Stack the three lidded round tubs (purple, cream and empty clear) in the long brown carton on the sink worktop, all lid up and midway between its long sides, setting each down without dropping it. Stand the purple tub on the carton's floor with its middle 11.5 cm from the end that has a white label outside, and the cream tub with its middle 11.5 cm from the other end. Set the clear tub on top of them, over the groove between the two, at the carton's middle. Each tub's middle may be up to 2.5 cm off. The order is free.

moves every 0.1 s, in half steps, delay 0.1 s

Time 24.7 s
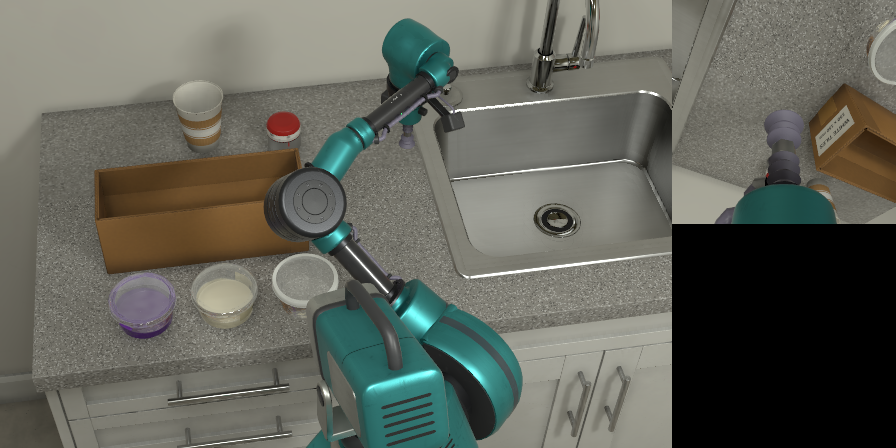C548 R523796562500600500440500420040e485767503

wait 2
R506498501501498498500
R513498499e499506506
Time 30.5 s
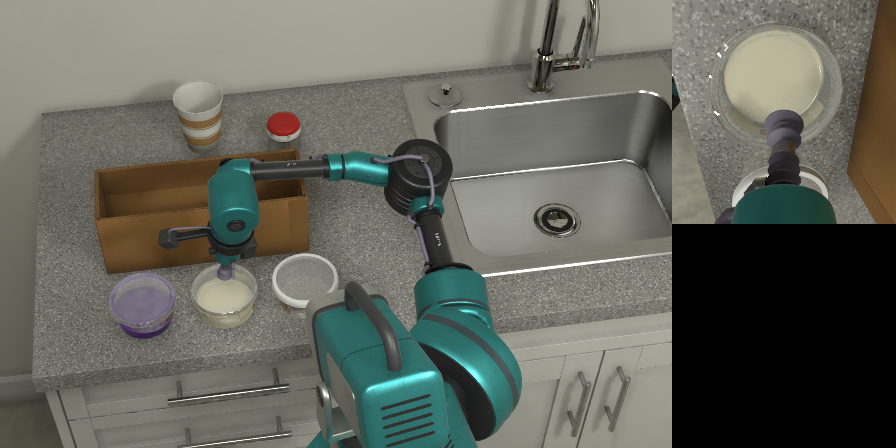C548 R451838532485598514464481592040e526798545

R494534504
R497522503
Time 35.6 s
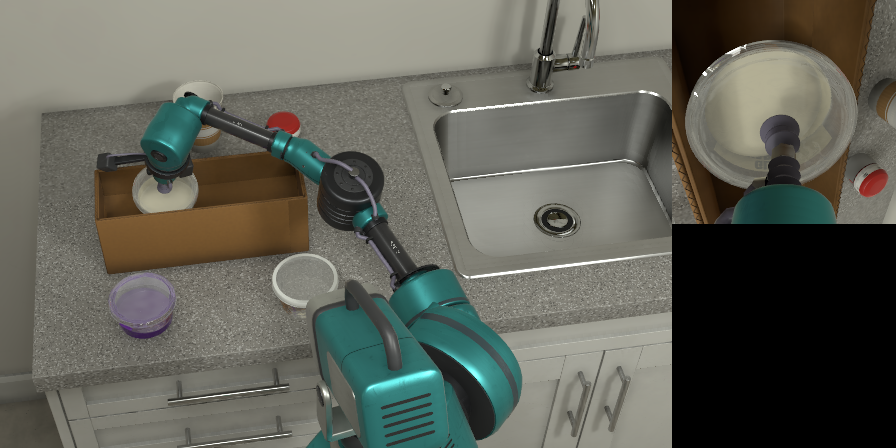C548 R425827570481591536466459585000e500795535

R498510499504500502500
R500512500
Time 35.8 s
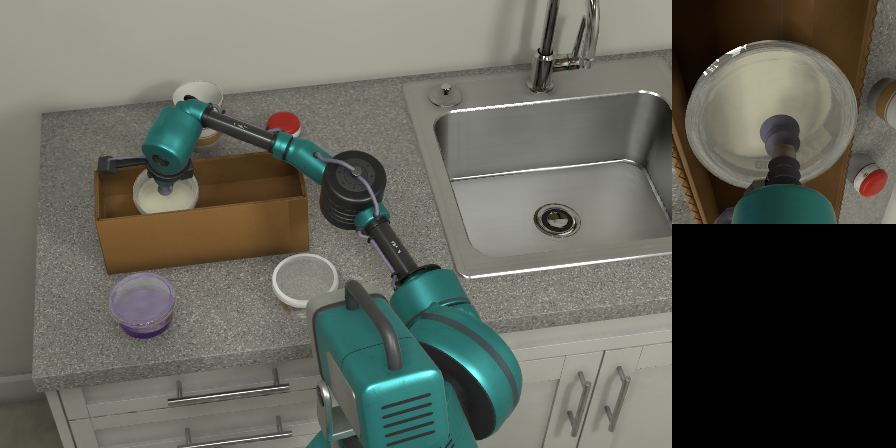C548 R425828570480591538466458584000e501795536

R500514500
R500516500
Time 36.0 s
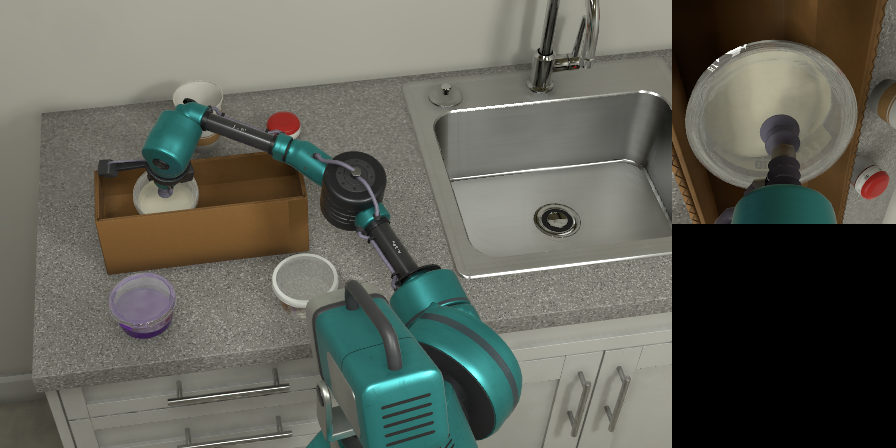C548 R425829570481591538466458584000e501795536

R500520500
R500522500
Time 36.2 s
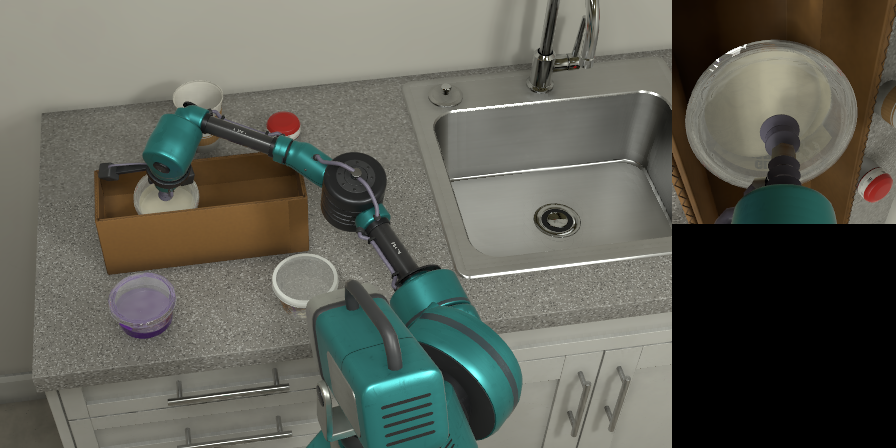C548 R425831570481591538466458584000e502796537

R501524503
R501524503498500499500
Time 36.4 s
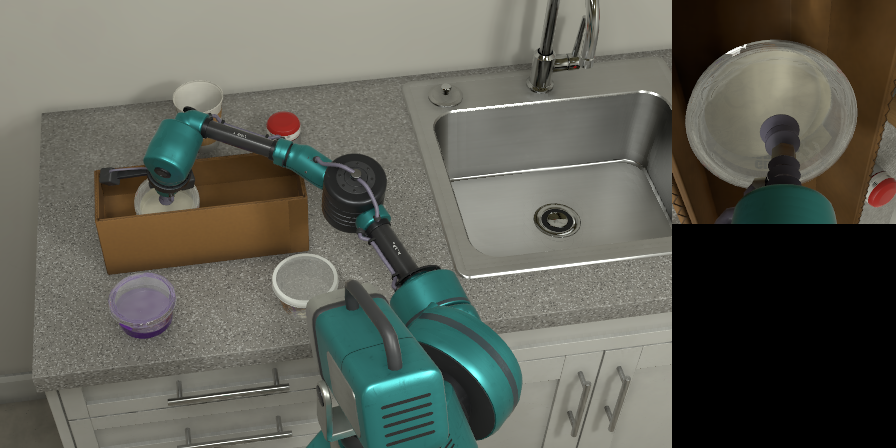C548 R425834570481591538466458584000e502797537

R500520500496500500500
R498518499493500501500
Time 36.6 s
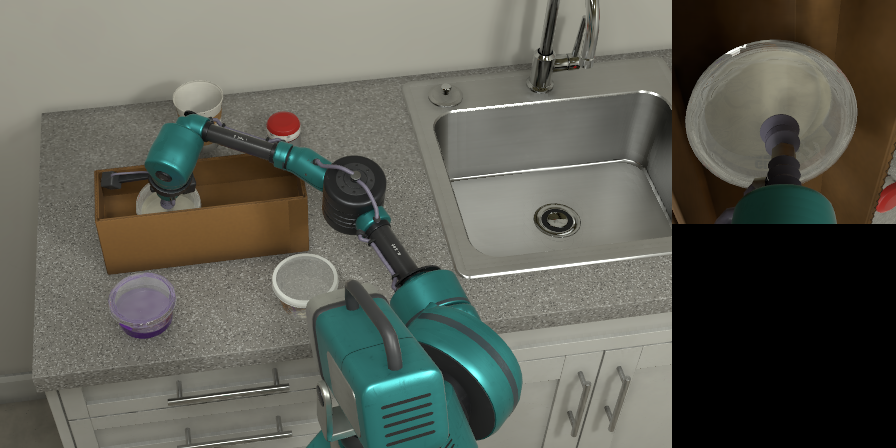C548 R425837571481591537466459584000e502799537

R499516502492500499500
R500516500490498498500
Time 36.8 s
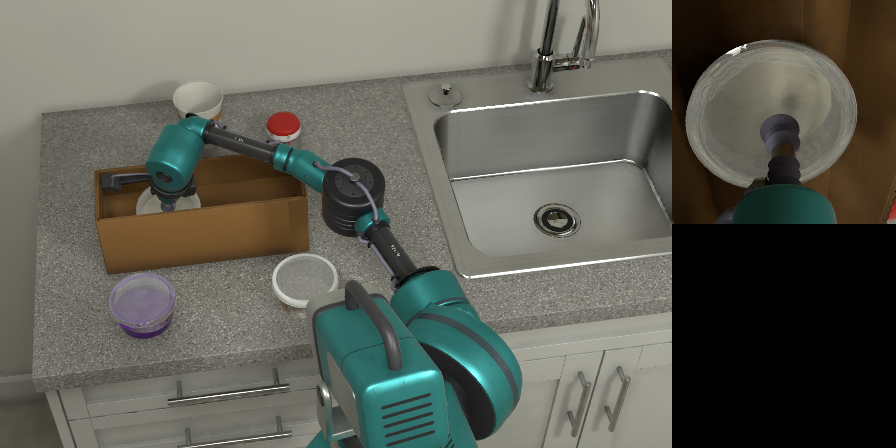C548 R425839571481592534466461586000e502800537

R500520500481500498500
R500524500475500498500
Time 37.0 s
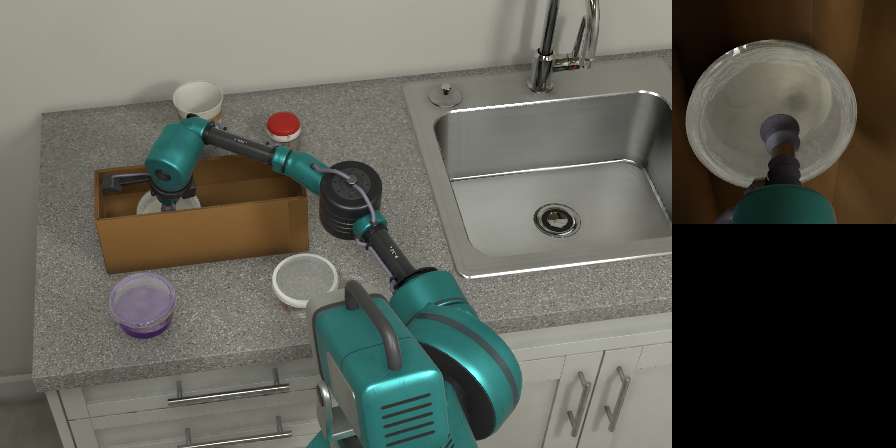C548 R425841570482594529465466587000e501801537

R500524500475500498500
R500520500481500498500
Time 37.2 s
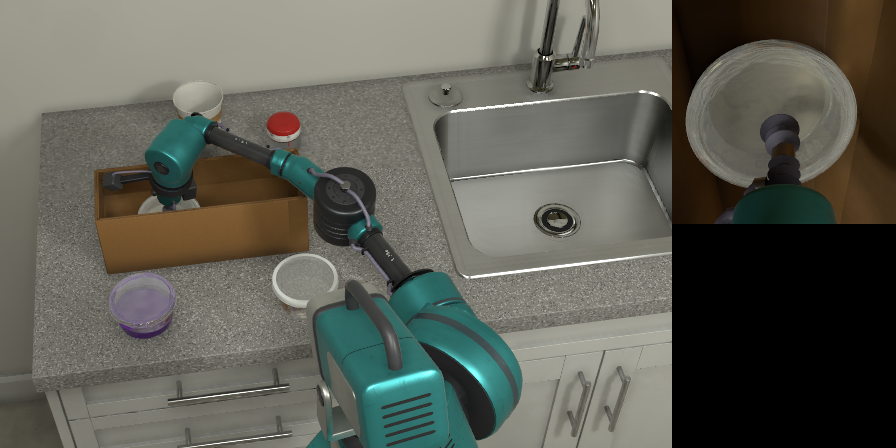C548 R425843571483597519465476590000e498804536

R500512500490500498500
R500506500
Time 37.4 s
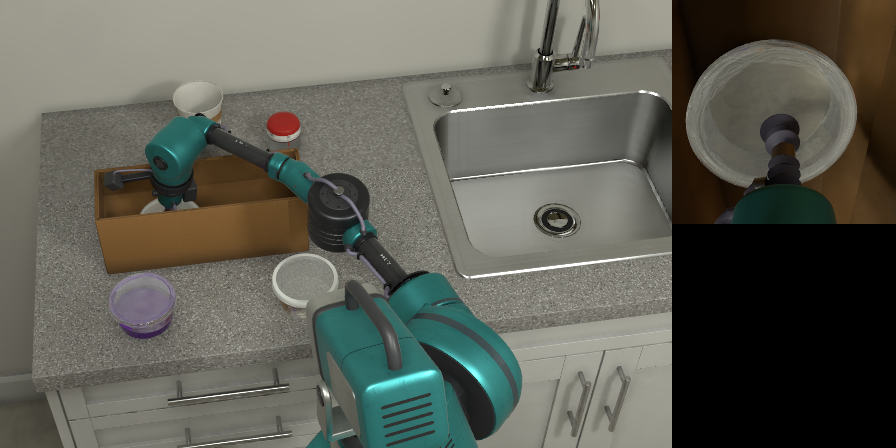C548 R425845571484598513465482592000e496806535

R500504500
R500504500500500500530
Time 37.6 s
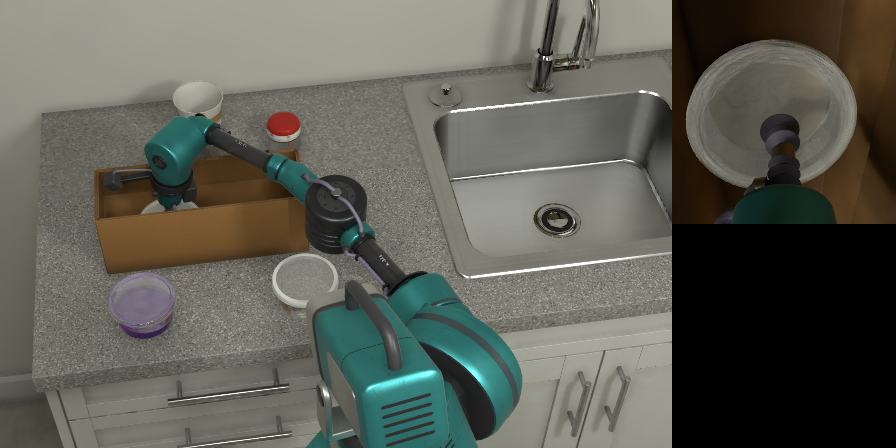C548 R425846571484598513464483592000e495806534

hold
hold
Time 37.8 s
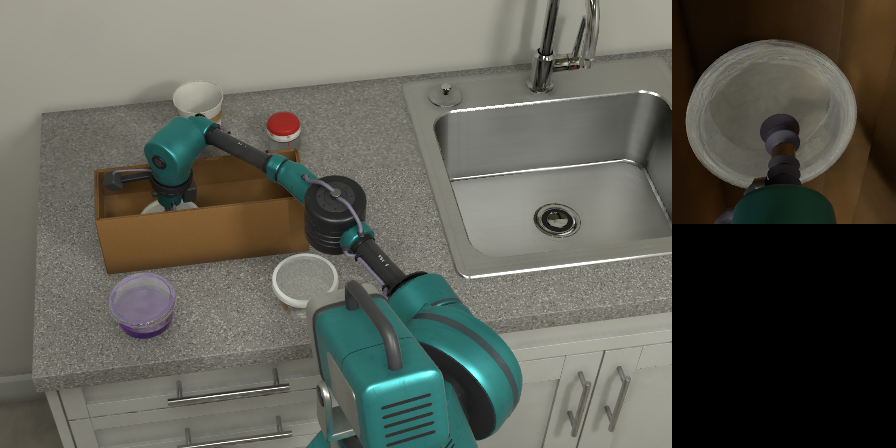C548 R425846571484598512464483592000e495806534

hold
hold
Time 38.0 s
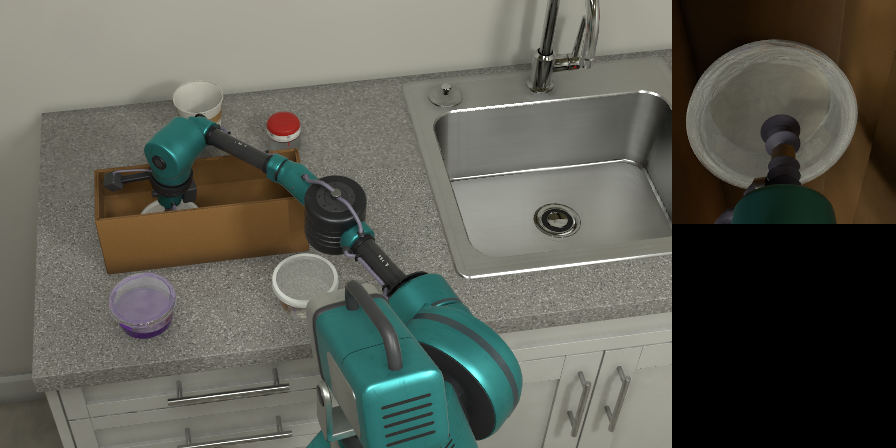C548 R425846570484598512464483592040e495806534

hold
R503484499
R506462496
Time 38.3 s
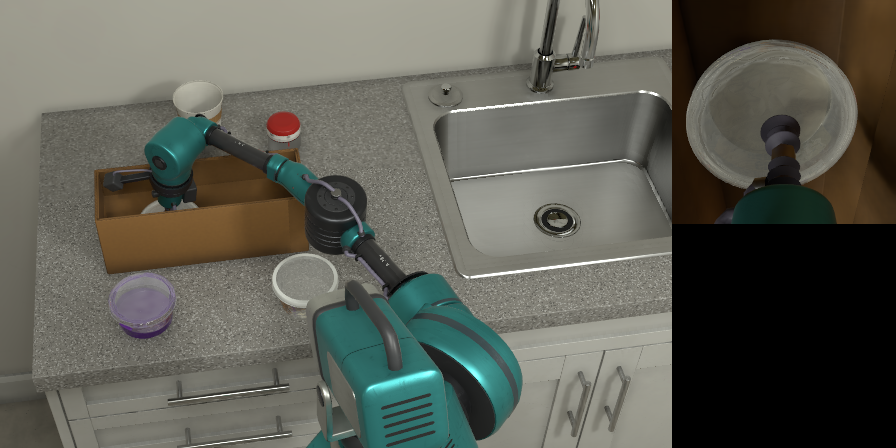C548 R425846571484598512464483592040e495806534

R510436493
R514416489
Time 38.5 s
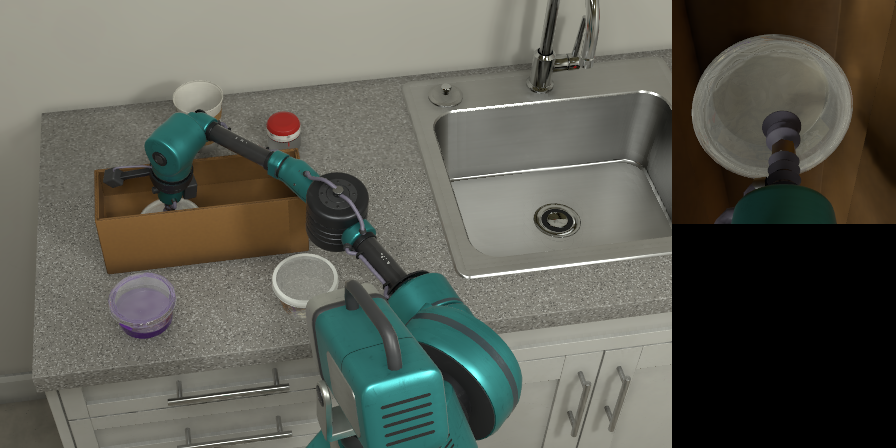C548 R425842570484598512464483592040e496804535

R514406478499500497500
R507410464495500496500
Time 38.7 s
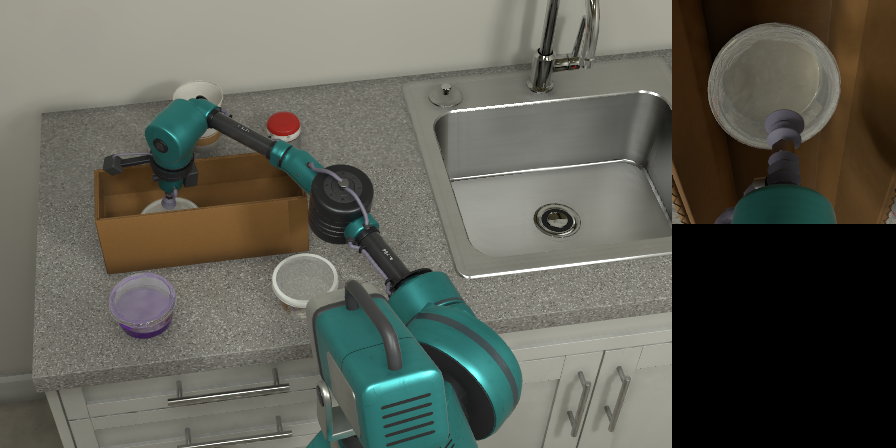C548 R427833569484598513464482592040e497800535

R493434438494500493500
R481462415493500490500
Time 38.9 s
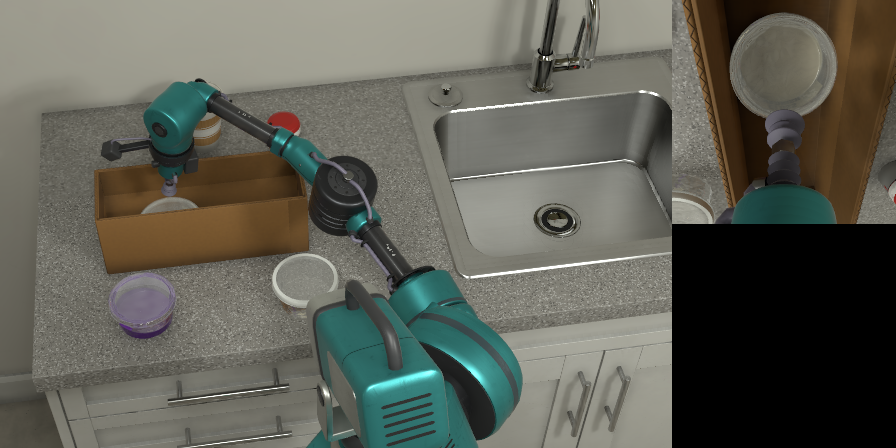C548 R428823565485598511464484592040e497794533

R475484404491500490500
R472500400491500490500
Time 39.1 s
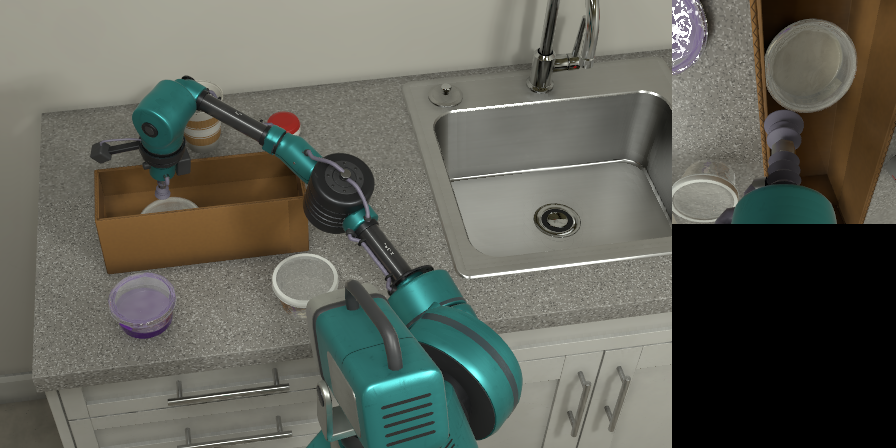C548 R426818556489599509464487592040e495792531

R471516402491500490500
R473534409491500490500
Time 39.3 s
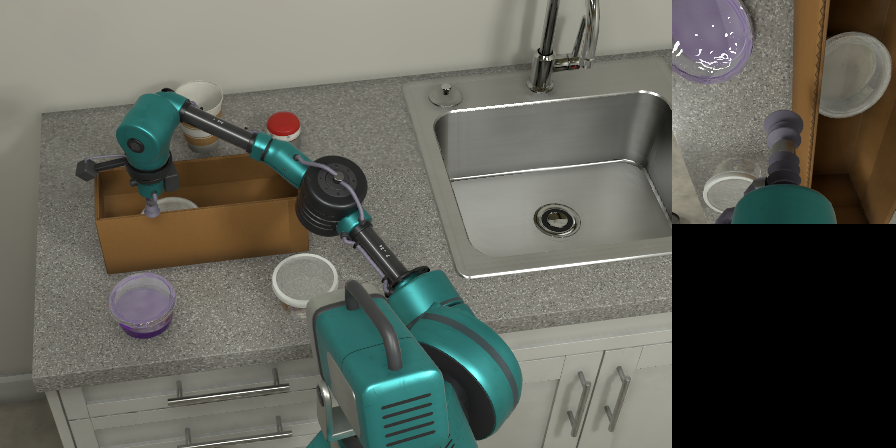C548 R423818545493600506463492593040e492791529

R479556429493500490500e480516487
R486570452494500493500e486526498
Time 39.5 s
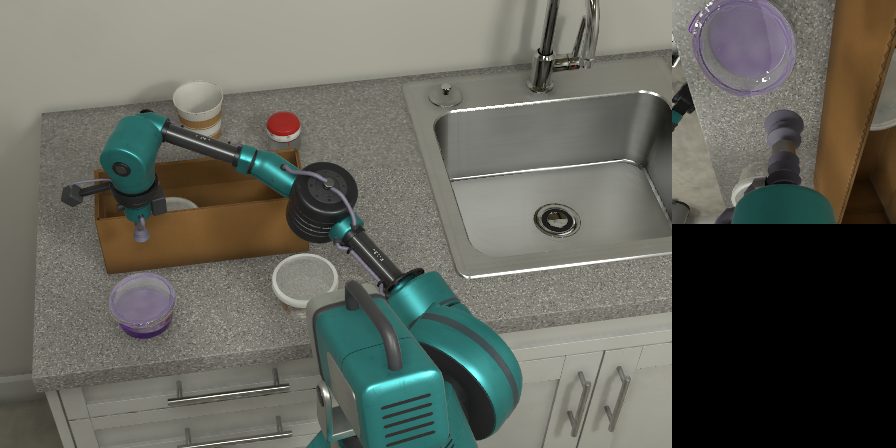C548 R420821535497600503463496593040e489793527

R494560475495500496500
R497544492
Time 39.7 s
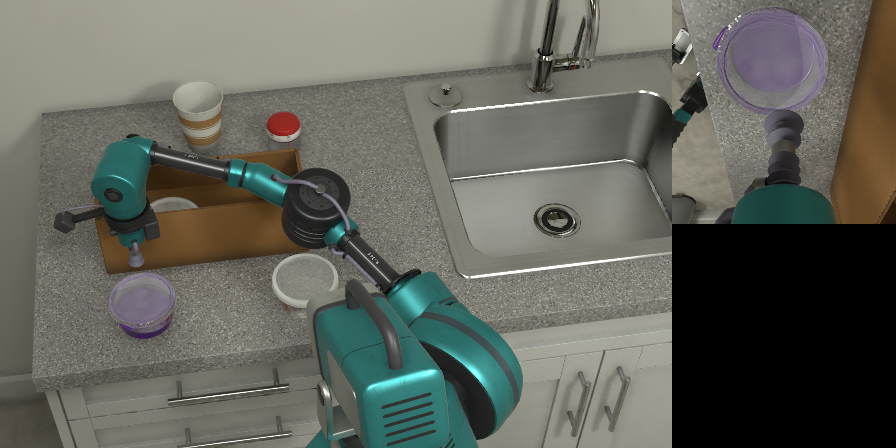C548 R418829529499600501463499593040e487795526

R500522500
hold
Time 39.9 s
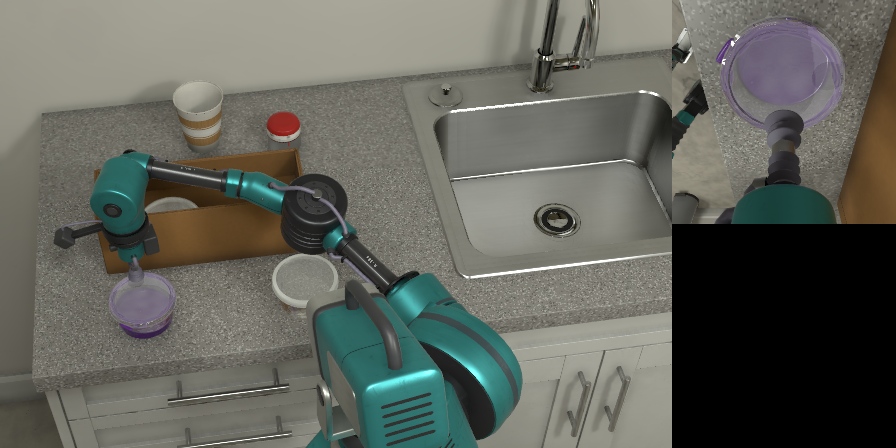C548 R418834528500600500463500593040e487798527

hold
hold
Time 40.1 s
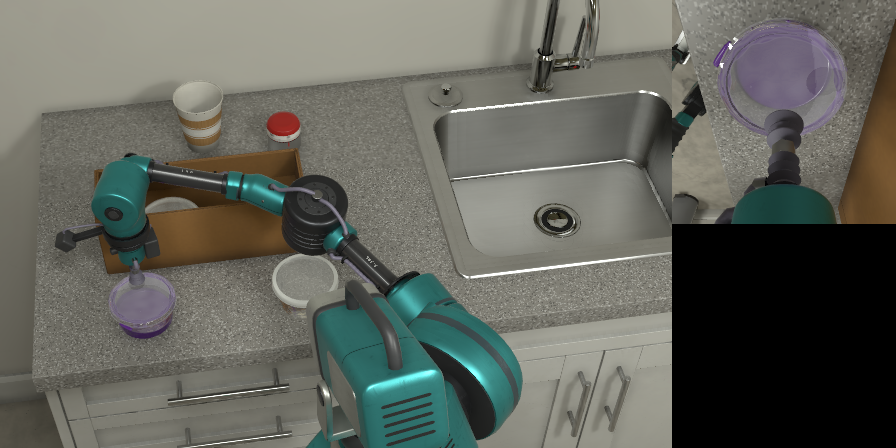C548 R418835528500600500463500593040e487798527

R500504500500492500500
R500510500500482500500
R500512500500476500500
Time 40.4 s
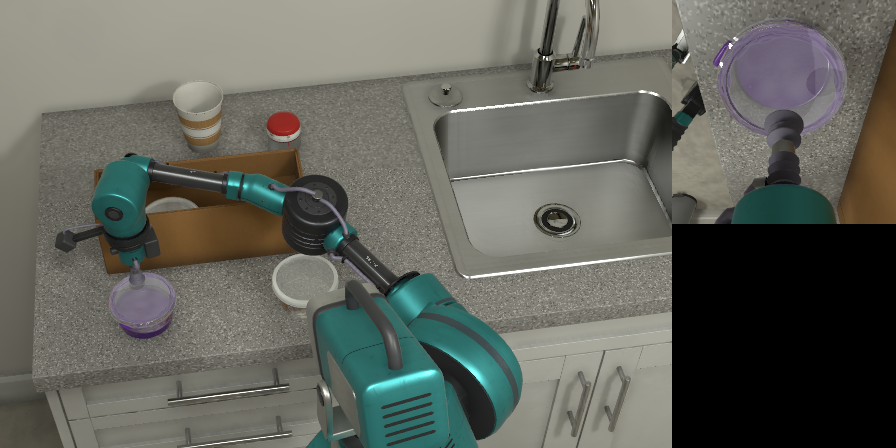C548 R418835528500600500461500592040e487799527

R499514502500472500500
R499514502500470500500
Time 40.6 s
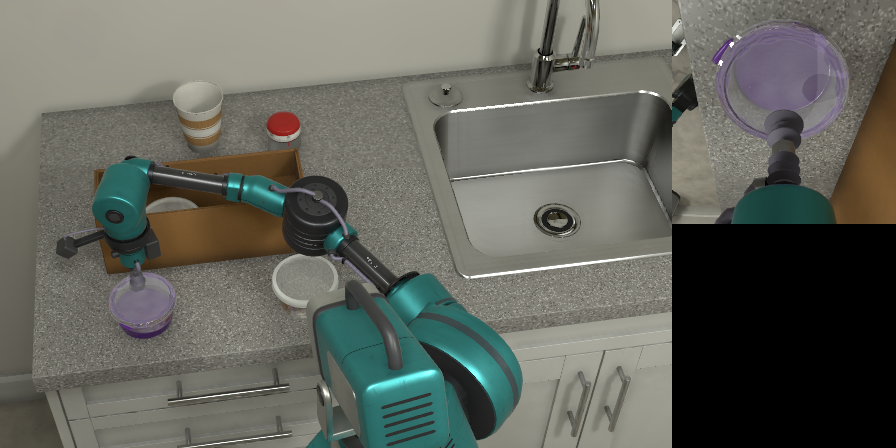C548 R418837528500600500453500588040e487799528

R500514500500470500500
R500514500500468500500
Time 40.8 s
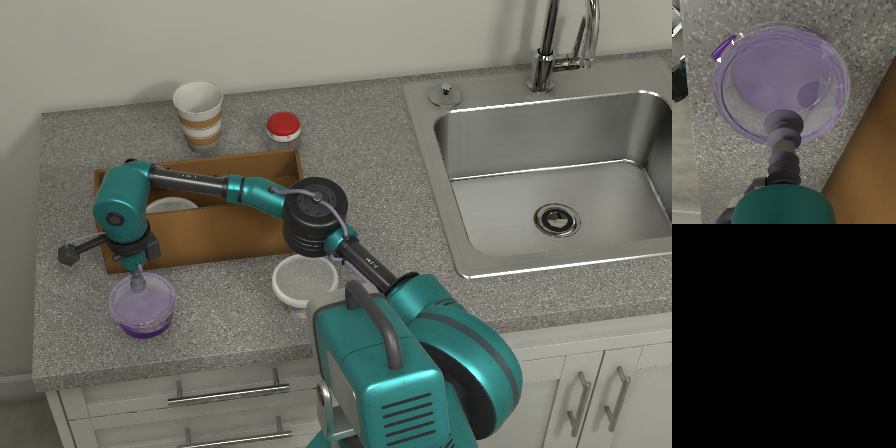C548 R418838528500600500443500582040e487800528

R500516500500470500500
R500520500500476500500
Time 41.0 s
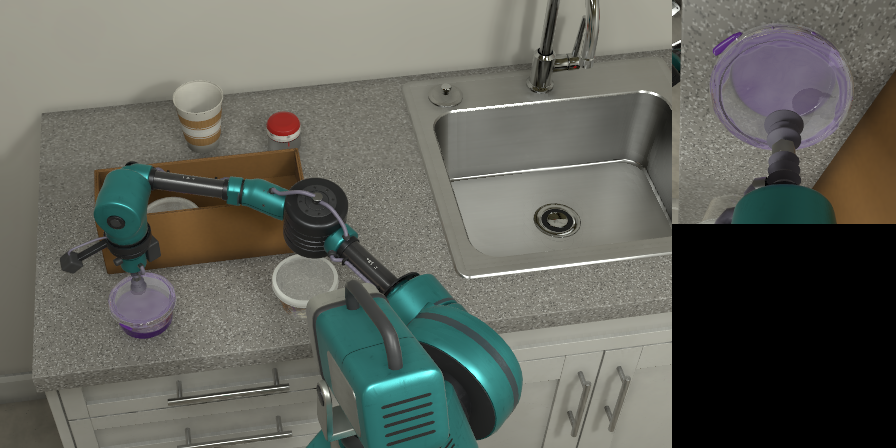C548 R418840528500600500433500575040e488801528

R500524500500482500500
R500524500500490500500
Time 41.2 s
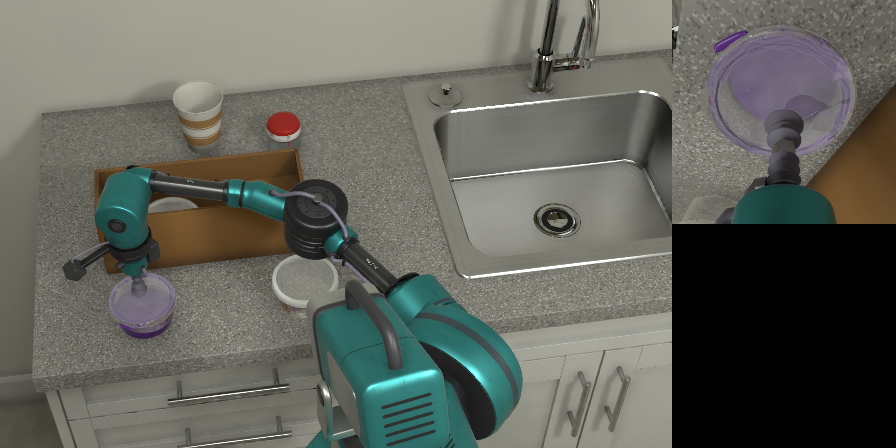C548 R418842528500600500427500568040e488802528

R500522500
R500516500
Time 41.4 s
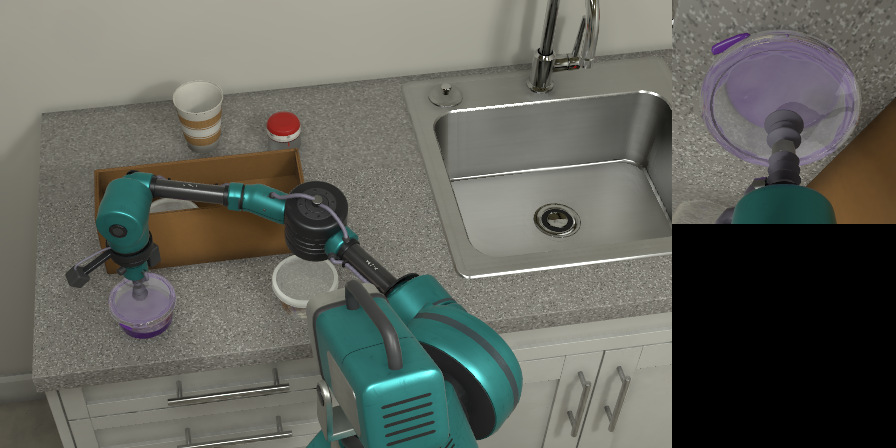C548 R418845528500600500424500565040e488803529

R500510500
hold
